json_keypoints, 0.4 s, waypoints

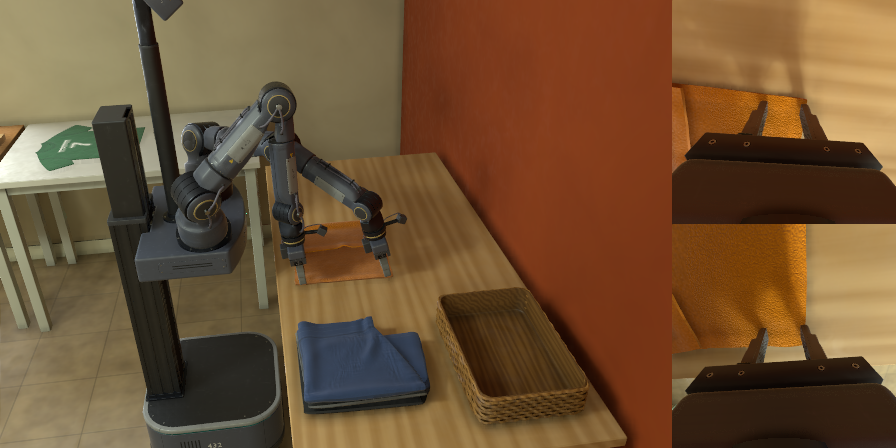R 334 -197 16, 12 0 -99, 0 -100 0, 47. L 587 -201 17, 24 0 -97, 0 -100 0, 46. Base. Camera 256 -1776 1111, 10 86 -50, 99 -13 -3
{"right": {"points": [318.8, -197.7, 134.8, 333.7, -164.1, 15.8, 333.5, -230.7, 15.7]}, "left": {"points": [558.1, -201.0, 133.6, 587.3, -234.0, 17.1, 587.1, -167.5, 17.2]}, "base": [0.0, 0.0, 0.000]}

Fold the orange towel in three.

{"right": {"points": [319.3, -195.9, 130.8, 333.9, -167.1, 11.8, 333.8, -223.8, 11.6]}, "left": {"points": [558.6, -199.0, 131.6, 587.6, -227.0, 15.1, 587.4, -170.6, 15.2]}, "base": [-0.1, -0.1, -0.001]}
